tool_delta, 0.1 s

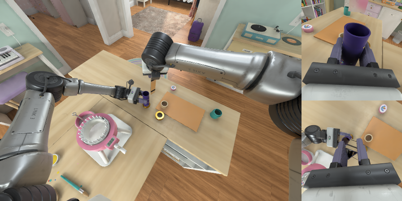R 13 328 346, -4 89 46, 100 0 7, 24. L -28 532 342, 97 5 -23, -23 0 -97, 39. Camera 620, 0 85 52, 100 0 0

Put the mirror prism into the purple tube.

R509467494502500496496 L499499500500500500495
